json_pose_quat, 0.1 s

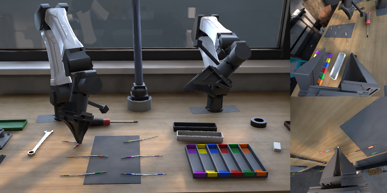R 278 -227 14, 41 -22 -88, 54 84 5, 3. L 229 146 171, 41 -77 -50, -83 -9 -54, 75. Camera 1215 -147 505, -93 13 -35, 14 99 0
{"right": {"position": [0.278, -0.227, 0.014], "rotation": [0.236, 0.280, 0.929, -0.047], "gripper": 0.003}, "left": {"position": [0.229, 0.146, 0.171], "rotation": [0.101, 0.551, -0.667, 0.492], "gripper": 0.075}}

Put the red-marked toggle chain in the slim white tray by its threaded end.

{"right": {"position": [0.279, -0.227, 0.014], "rotation": [0.238, 0.280, 0.929, -0.046], "gripper": 0.000}}
